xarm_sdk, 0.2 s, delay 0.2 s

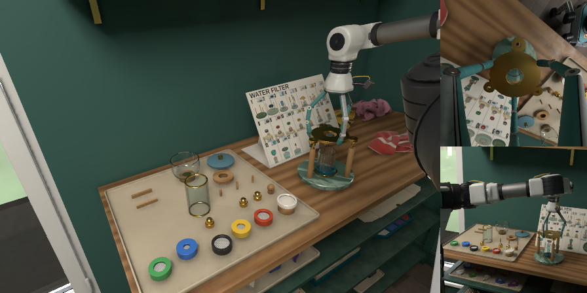R 106 -727 169, 0 0 -100, 65 76 0, 113, tips 0 -58 199, 54 33 199, -56 35 200. Base. Camera 197 157 575, 28 -84 -47, -95 -29 -6
arm.set_servo_cartesian([105.9, -726.7, 168.7, 179.9, 0.2, 139.8])
arm.set_gripper_position(548)
arm.move_thumb(0.0, -58.2, 198.9)
arm.move_index(54.4, 33.3, 199.4)
arm.move_middle(-56.4, 34.7, 199.6)
base.move(0.0, 0.0, 0.0)

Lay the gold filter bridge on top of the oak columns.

arm.set_servo_cartesian([103.8, -728.1, 160.3, 179.8, 0.1, 139.4])
arm.set_gripper_position(477)
arm.move_thumb(0.0, -34.2, 197.4)
arm.move_index(18.1, 15.8, 195.5)
arm.move_middle(-20.5, 16.1, 196.6)
base.move(0.0, 0.1, 0.0)
